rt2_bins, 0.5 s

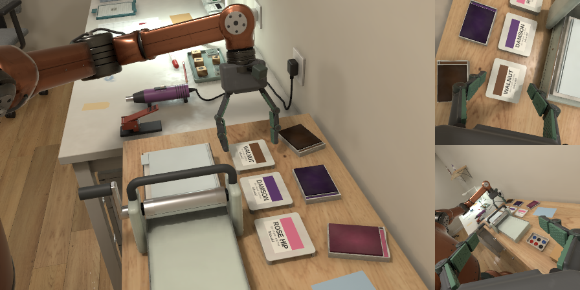R 512 49 298, -20 92 -34, 97 15 -19, 138. L 297 678 46, 23 -23 -94, -71 -70 0, 103. Camera 744 -18 627, -50 64 -58, 82 57 -7

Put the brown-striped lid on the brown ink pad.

0 128 128 128 128 128 128 0 128 128 114 128 128 128 65
